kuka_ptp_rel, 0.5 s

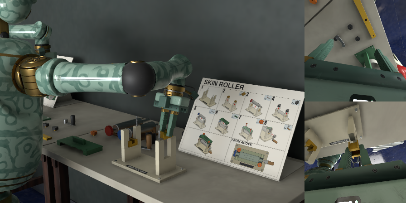R joints 111 74 -103 101 -125 126 -17, 412 -430 148, -27 0 -96, 0 -100 0, 23. L joints 140 66 -117 124 143 -108 134, 400 298 233, 0 -1 -100, -71 70 -1, 110. Torso joints 271. Base. Camera -495 -1299 547, 68 70 -23, 71 -70 -1

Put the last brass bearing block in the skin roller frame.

R: PTP_REL {A1 -7.90, A2 -0.63, A3 0.51, A4 -0.70, A5 2.34, A6 -9.93, A7 5.10}
R: GRIP(0.3)
